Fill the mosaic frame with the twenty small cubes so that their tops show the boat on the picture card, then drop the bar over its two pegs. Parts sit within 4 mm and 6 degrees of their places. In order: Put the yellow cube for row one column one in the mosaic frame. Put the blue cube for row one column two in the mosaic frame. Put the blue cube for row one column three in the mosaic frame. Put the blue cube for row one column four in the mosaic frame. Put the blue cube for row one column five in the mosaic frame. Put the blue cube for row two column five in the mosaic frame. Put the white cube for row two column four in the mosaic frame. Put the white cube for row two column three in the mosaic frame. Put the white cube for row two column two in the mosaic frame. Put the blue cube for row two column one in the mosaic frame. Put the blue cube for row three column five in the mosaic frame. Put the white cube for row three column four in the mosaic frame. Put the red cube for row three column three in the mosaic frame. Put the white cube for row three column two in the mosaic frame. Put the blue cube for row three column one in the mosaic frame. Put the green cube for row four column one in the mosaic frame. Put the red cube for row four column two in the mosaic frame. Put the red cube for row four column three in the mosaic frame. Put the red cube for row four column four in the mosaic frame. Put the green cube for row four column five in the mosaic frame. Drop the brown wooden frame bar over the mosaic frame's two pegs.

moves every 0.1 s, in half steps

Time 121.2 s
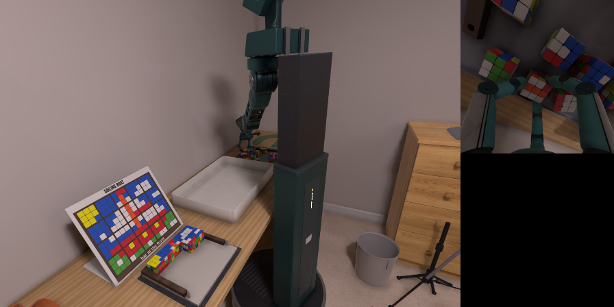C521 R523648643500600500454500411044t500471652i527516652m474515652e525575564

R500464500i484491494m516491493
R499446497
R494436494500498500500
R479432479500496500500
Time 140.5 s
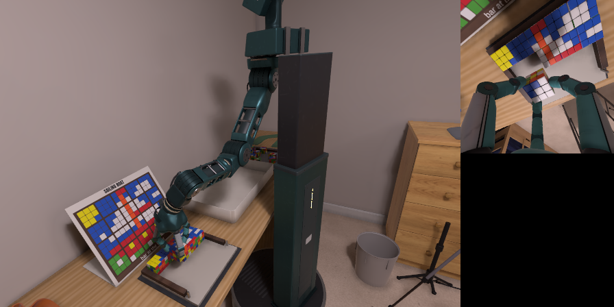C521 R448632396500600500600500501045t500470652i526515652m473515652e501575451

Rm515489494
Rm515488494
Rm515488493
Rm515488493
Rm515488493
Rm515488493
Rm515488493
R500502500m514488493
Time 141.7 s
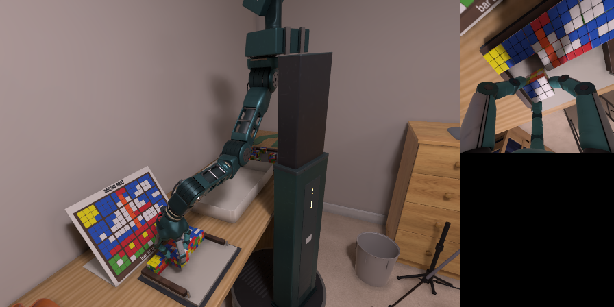C521 R448639396500600500600500501045t500470652i526515652m473515652e502575451

R503534505m514488494
R503526505t500511497i489493496m512490496
R501518503t500504499i496497499m505496499
R500510500t500499500i501500500m500500499
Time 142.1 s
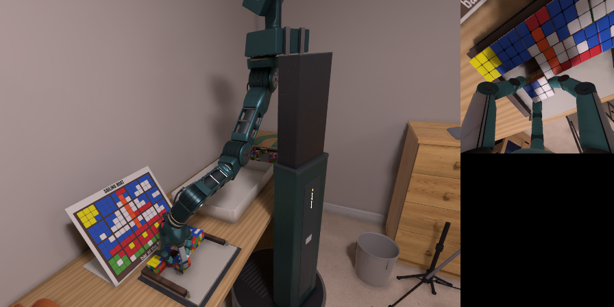C521 R448645397500600500600500501045t500469652i526515652m473516652e502575451

R500502500t500499500m499500500
R500498500t500498500i501501500m499501500
R500484500t500498500i502501500m498501500
R504466499t500498500i502501500
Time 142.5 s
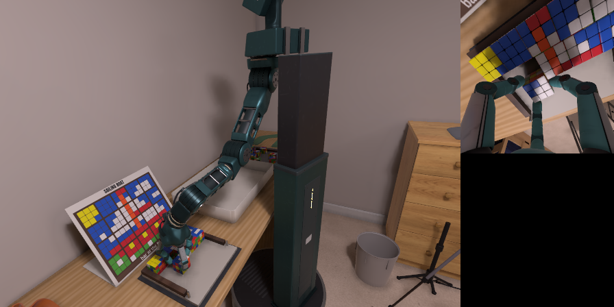C521 R448644397500600500600500501050t500466653i528516652m471517652e502575452

R525470493
R550486487t500498500i502501500
R564496484m499501500
R564500484
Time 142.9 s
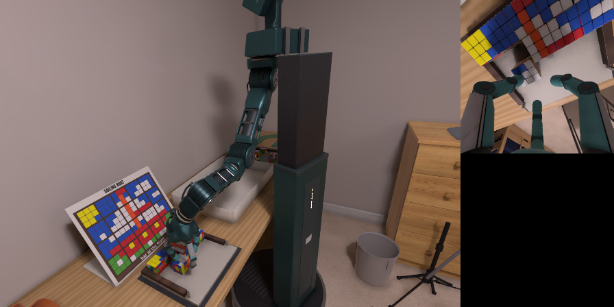C521 R457640394499600500600501501054t500464653i530518652m470518652e507579452

R550506487
R535514490
R516524495
R502530501
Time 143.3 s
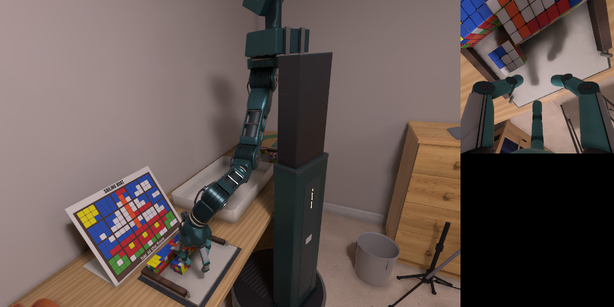C521 R466643392500600500600500501055t500464653i531518652m469518652e511580452

R482520511
R466506523
R463500524
R469500519
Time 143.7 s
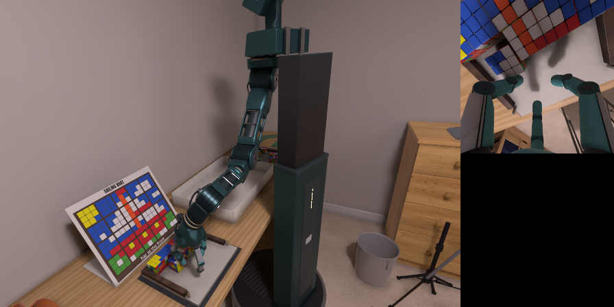C521 R460646396500600500600500501055t500464653i531518652m469518652e509580454

R482500511
hold
hold
R502476501
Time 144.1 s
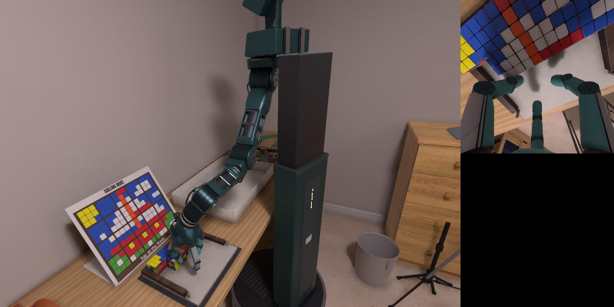C521 R458646397500600500600500501055t500464652i531518652m469518652e508581454

R502454507500502500500t500499500
R492444531500508500500
R481444561500514500500
R476454591499522497500
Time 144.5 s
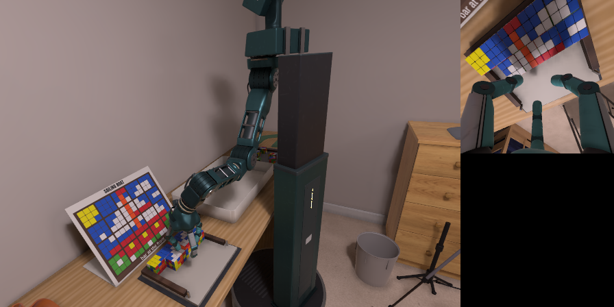C521 R456635404499600499600501495055t500464652i531518652m469518652e508584459

R476470616499528497500
R481486628498530499500
R486496630498530499500
R493502630498530499500
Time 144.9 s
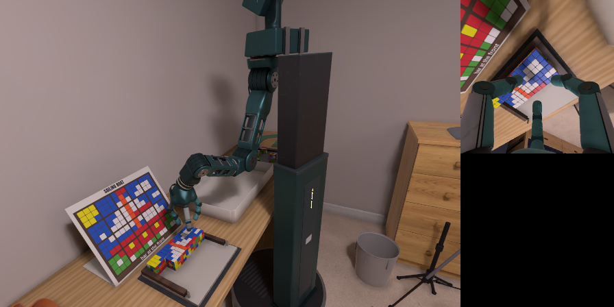C521 R451630430500600497597499474055t500464652i531518652m469518652e510593475

R498502632498530499500
R505502630498528499500
R510500629497528501500
R513500630497528501500
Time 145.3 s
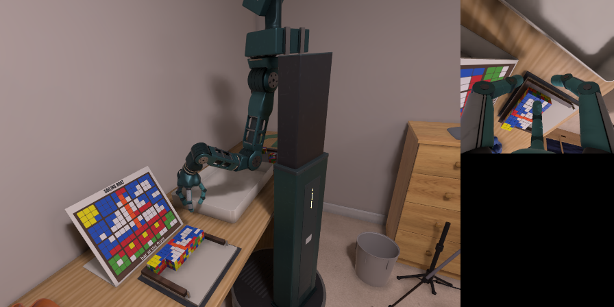C521 R452630458499600494589498454055t500464652i531518652m469518652e518599490

R518500629497528501500
R525502627497526503500
R530502625499526504500
R534500624499528504500
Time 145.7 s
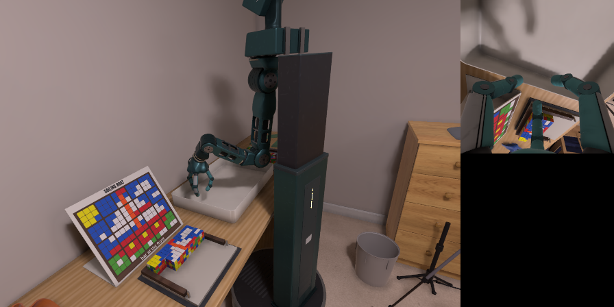C521 R458630486495600491577498437055t500464652i531518652m469518652e530601501

R537500623499528504500
R541502624501530504500
R543502623501532504500
R544500621501532504500
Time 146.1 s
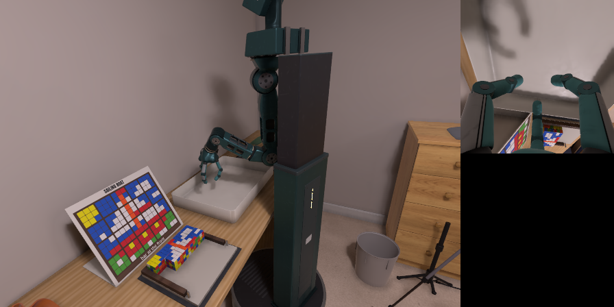C521 R466630513490599491561499421055t500464652i531518652m469518652e543601503

R544500621501534504500
R546502621501536503500
R548502622502536501500
R546500619502536501500
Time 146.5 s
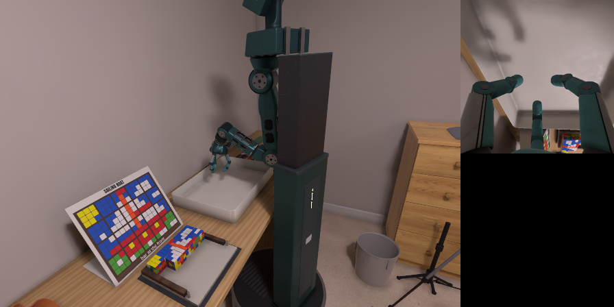C521 R477630540486599494538499408055t500464652i531518652m469518652e544601498

R546500619502536501500
R550500621502536501500
R554500620500536500500
R559500619500534500500
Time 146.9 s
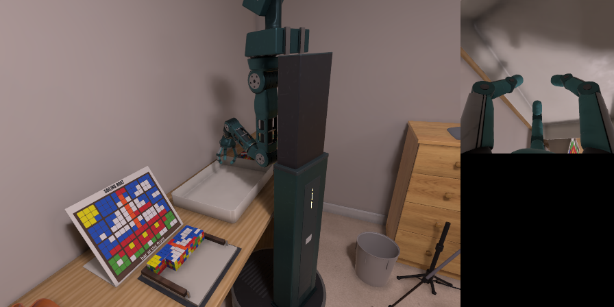C521 R488630565483599497512499401055t500464652i531518652m469518652e536601502

R562500616502534501500
R565500613501532503500
R570502610501530503500
R577502608503530503500
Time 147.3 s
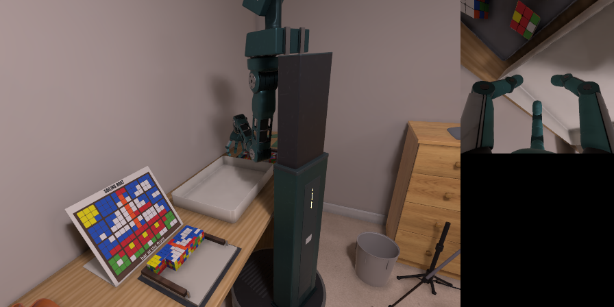C521 R503630589481598501488499401055t500464652i531518652m469518652e531601514

R581504603503530503500
R585510596503528505500
R587518590505526506500
R579522575505524504500
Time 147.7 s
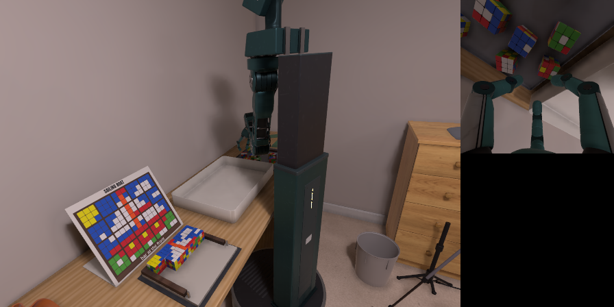C521 R521633610477597507468499405055t500464652i531518652m469518652e533598527

R565526558503518503500
R540530538504512501500
R519528519
R506518506
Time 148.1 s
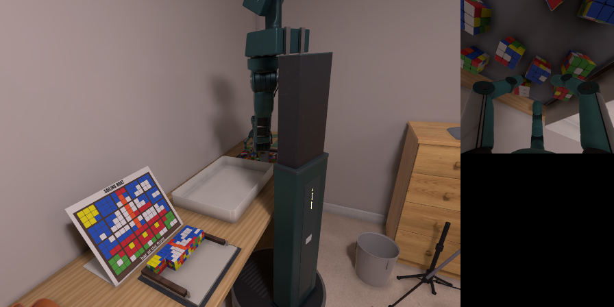C521 R532639619476597510459500409055t500464652i531518652m469518652e536596532

hold
hold
hold
hold
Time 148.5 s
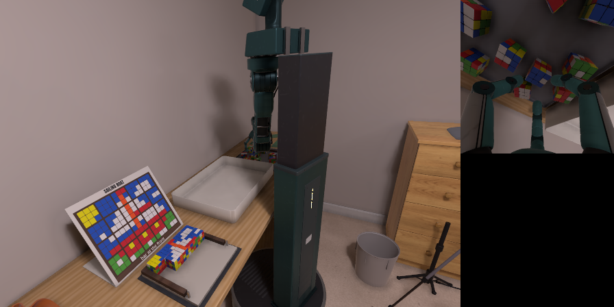C521 R532640619477597511459500409055t500464652i531518652m469518652e536596532

R498526499
R498552499500502500500
R498550499
R500532500t500503500i498499500m502499500
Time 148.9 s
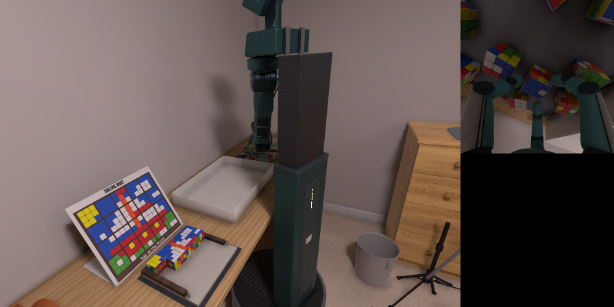C521 R531648619477597511458500409055t500464652i531518652m469518652e536597531

R500518500t500505500i496498500m504498500
R500510500t500505500
Rt500505500i496498500m504498500
Rt500503499i496498499m504497499
Rt500507497i490494496m511494496
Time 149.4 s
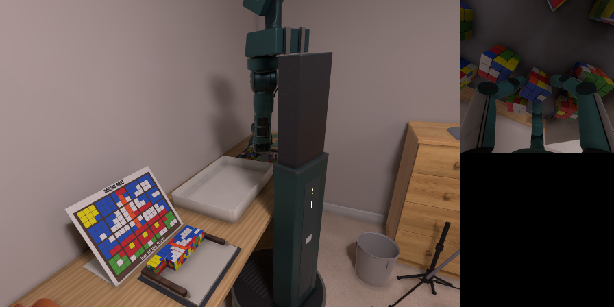C521 R532650619477597511458501409048t500469653i528516652m471517653e536597531

Rt500512495i484491493m517490493
R498498499i484491494
R497478497
R494454494
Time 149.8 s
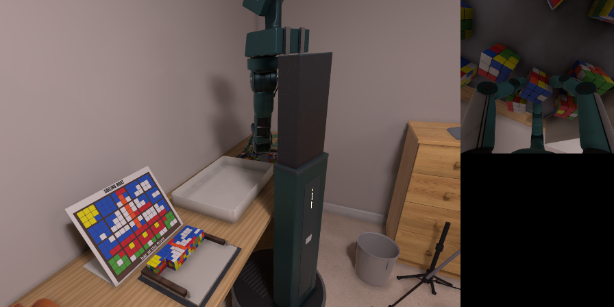C521 R531648619477597511458500409046t500470651i527516652m472516652e536597531

R476438476500498500500
R454434454
R434434429499496497500
R423438413499494497500
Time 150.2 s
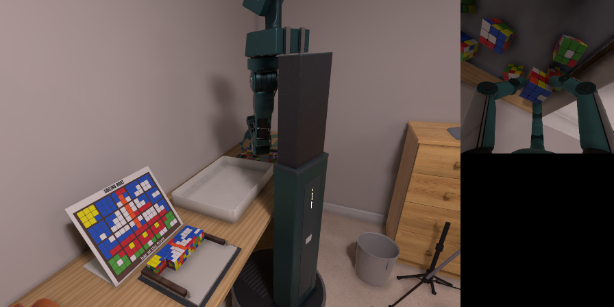C521 R522634610478597511459501409045t500470651i527516652m472516652e533599524

R419454403498492499500
R421470398498490499500
R424486396498486499500
R426496395498482499500
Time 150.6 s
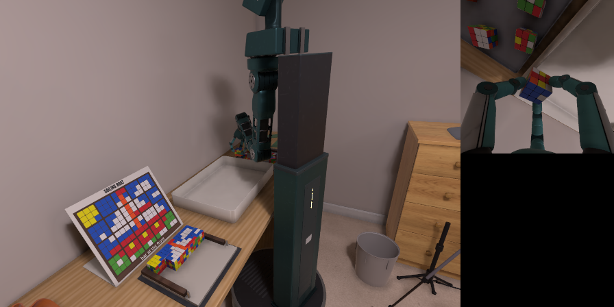C521 R505627588478597510466502406045t500470651i527516652m472516652e532601511

R431500394499478502500
R431502392499474502500
R434502391499470502500
R436502390497468503500
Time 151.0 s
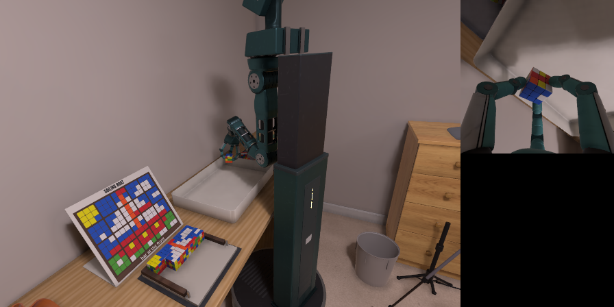C521 R490627565476597506484502401045t500470651i527516652m472516652e539601499

R439502388497466503500
R439502388497464503500
R441502387497462503500
R441500387497462503500
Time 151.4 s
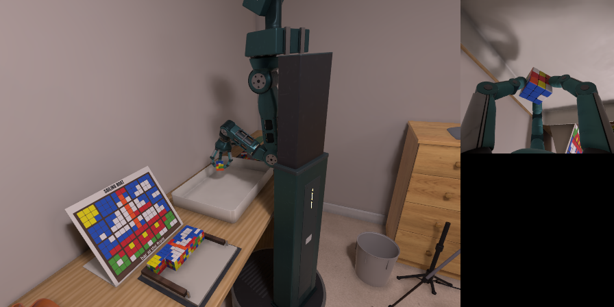C521 R477627540474597498510501401045t500470651i527516652m472516652e547600497

R444500386496464501500t500510497i484492494m516492494
R444502384496468501500i484492494m516492494
R445502382496470501500i484492494m516492494
R447500383498474499500i484492494m516492494
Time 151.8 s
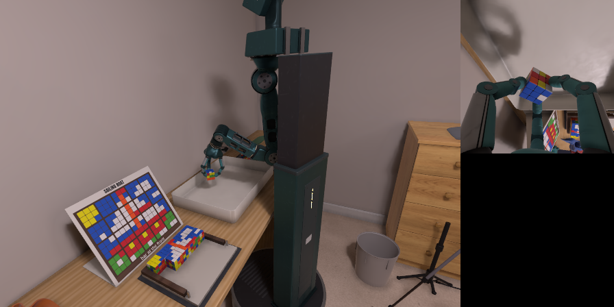C521 R465627515475596491534500406045t500470652i527516652m472516652e544601503

R449500381499476497500i484492494m516492494
R452502378499478497500i484492494m516492494
R456500379498482499500i484492494m516493494
R459500378498484499500i484492494m516493494
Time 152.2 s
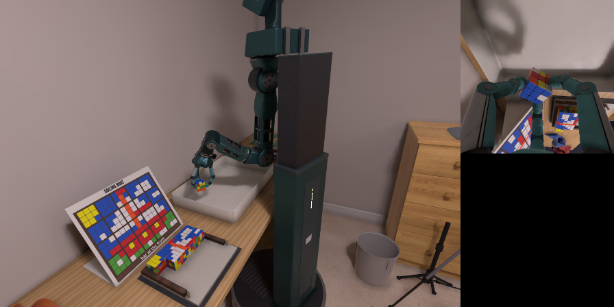C521 R455627489478597487548499412045t500470652i527516652m473516652e531601502

R462500375499486497500i484492494m516493494
R466500376501486498500i484492494m516493494
R470498377500486500500i484492494m516493494
R474498376500486500500i484492494m516493494
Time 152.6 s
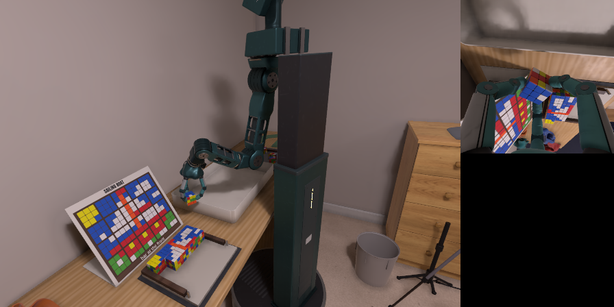C521 R448627462481597486557499418045t500470652i527516652m473516652e518599491

R478500376500486500500i484492494m516493494
R481500374500484500500i484492494m516493494
R483498375500480500500i484492494m516493494
R487498374499478502500i484492494m516493494
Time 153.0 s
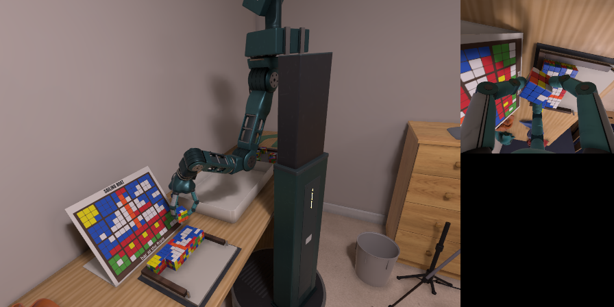C521 R443627435483597485566500425045t500470652i527516652m473516652e508592475

R491502376497478501500i484492494m516493494
R495504375497476501500i483492494m516493494
R499508376497474503500i483492494m516493494
R502512379497472503500i483492494m517493494
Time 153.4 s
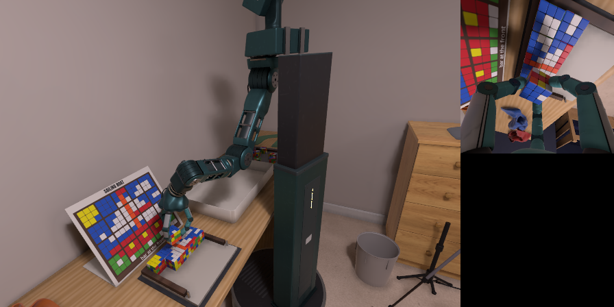C521 R442628407485597482579501438045t500470652i527516652m473516652e503582460

R506518395496476501500i483492493m517493494
R507522416496480501500i483492493m517493494
R506524449497486501500i483492493m517493494
R503524478i483492493m517494494
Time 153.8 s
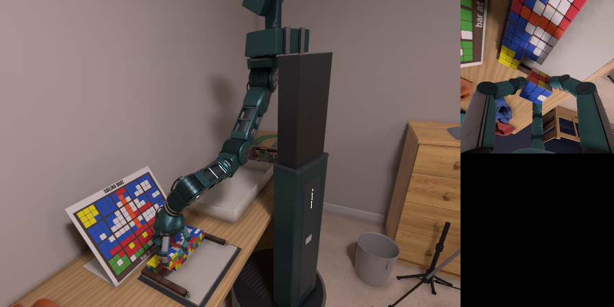C521 R444633388487597478587500451045t500470652i527516652m473516652e501572448

R500516494i483492493m517494494
Ri483492493m517494494
Ri483492493m517494494
Ri483492493m517494494
Ri483492493m517494494
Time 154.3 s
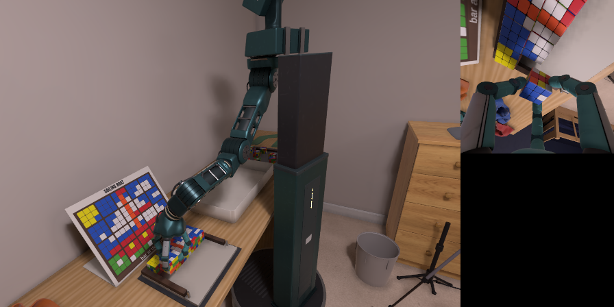C521 R444635387487597478587500451045t500470652i527516652m473516652e501571447

Ri483492493m517494494
Ri483492493m517494494
Ri483492493m517494494
Ri483492493m517494494
R499502497i483492493m517494494
R497506497i483492493m517494494
R496514499i483492493m517494494
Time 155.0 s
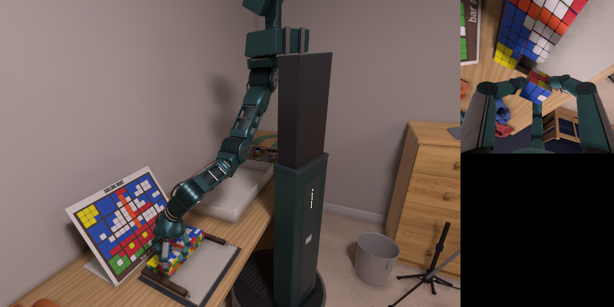C521 R443636387487597478587500451045t500470652i527516652m473516652e500570447

R499520502i483492493m517494494
R505524506i483492493m517494494
R507524511i483492493m517494494
R506524508i483492493m517494494
